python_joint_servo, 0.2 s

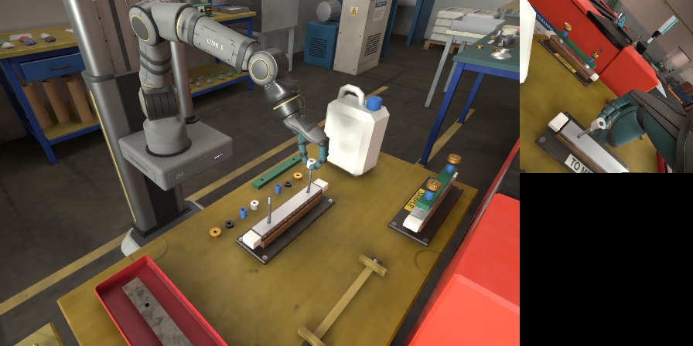R joints 23 21 34 89 -18 37 17, 585 55 134, 0 7 -100, 100 1 0, 11, tips 13 25 104, 20 50 105, 6 46 105. Torso joints 365. Base. Camera 876 -404 497, -56 58 -59, 72 70 0
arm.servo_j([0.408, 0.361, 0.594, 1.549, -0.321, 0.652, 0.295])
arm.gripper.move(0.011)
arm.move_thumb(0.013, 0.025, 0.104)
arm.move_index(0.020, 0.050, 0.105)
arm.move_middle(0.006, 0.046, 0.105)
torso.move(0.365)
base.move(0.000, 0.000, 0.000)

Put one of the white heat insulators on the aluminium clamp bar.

arm.servo_j([0.421, 0.370, 0.608, 1.559, -0.337, 0.640, 0.305])
arm.gripper.move(0.000)
arm.move_thumb(0.014, 0.036, 0.101)
arm.move_index(0.019, 0.044, 0.103)
arm.move_middle(0.005, 0.042, 0.103)
